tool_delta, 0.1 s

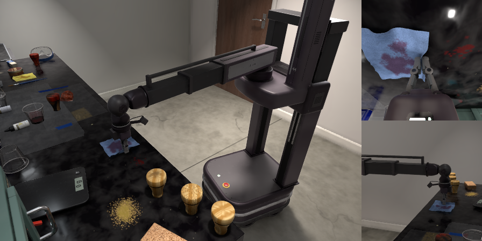R -220 599 752, 0 100 0, 61 0 -79, 2. Camera 1515, 0 53 85, 100 1 0

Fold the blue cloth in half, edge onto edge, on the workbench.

R490525500500500502498
